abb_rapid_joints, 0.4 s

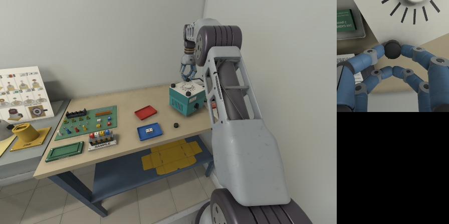R joints 17 53 44 0 84 -102, 1018 -210 170, 0 0 -100, 8 100 0, 21, tips 19 -18 146, 18 19 146, -18 4 142, -18 -7 142. Torso joints 319. Base. Head -19 39. Camera 321 162 503, 74 -26 -63, -33 -94 0
MoveAbsJ [16.5,52.8,43.7,0.0,83.8,-102.0], vmax, fine, tool0;
g_MoveTo 21.1;
Set_thumb [18.9,-18.5,146.1];
Set_index [18.4,18.6,146.1];
Set_middle [-18.4,4.4,141.9];
Set_ring [-18.4,-6.6,142.0];
Set_torso [319.1];
Set_base [0.0,0.0,0.0];
Set_head [-19.1,38.8];

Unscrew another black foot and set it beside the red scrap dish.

MoveAbsJ [15.6,50.3,48.5,0.3,81.4,-153.1], vmax, fine, tool0;
g_MoveTo 6.1;
Set_thumb [18.6,-1.7,139.4];
Set_index [18.4,-5.5,135.6];
Set_middle [-18.4,-8.0,135.4];
Set_ring [-18.4,5.4,135.7];
